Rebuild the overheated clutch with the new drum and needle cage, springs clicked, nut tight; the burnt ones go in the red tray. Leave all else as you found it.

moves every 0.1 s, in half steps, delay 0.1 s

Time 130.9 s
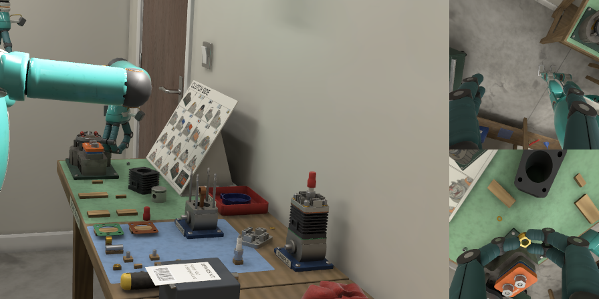C512 R427604721500600500463501407008t500486629i512511631m488511631e447548647 L324553793500600500563499422126t500575645i512426647m488426647e253498768

R428448589498464500500e455466599
R426460593498462500500e445468601
R426466593500462500500e437474596
R424472591500462500500e430480591
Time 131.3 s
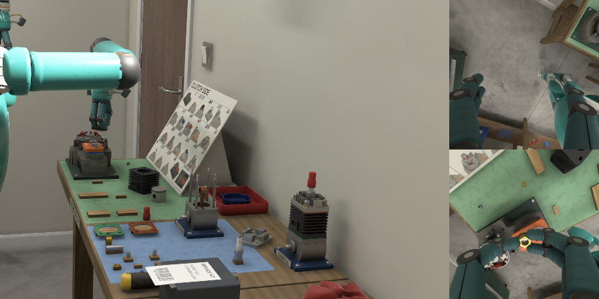C512 R412593740500600499489499401008t500486629i512511631m488511631e438541667 L324553793500600500563499422126t500575645i512426647m488426647e253498768

R430476587502464500500e424482583
R445498568502472500500e436494562
R463520548502482500500t500506497i500494496m500494497
R480534525502490500500t500505498
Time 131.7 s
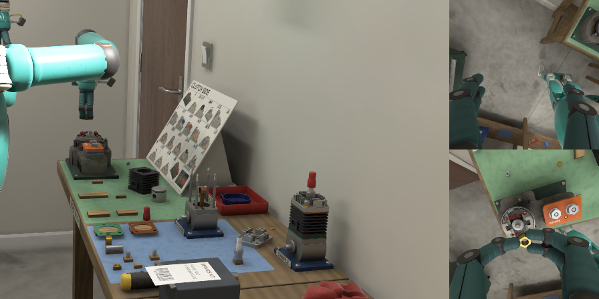C512 R398591756500600499513499401008t500486629i512511631m488511631e422538685 L323553793500600500563499422126t500575645i512426647m488426647e253498768

R495532508
R502522500
hold
hold
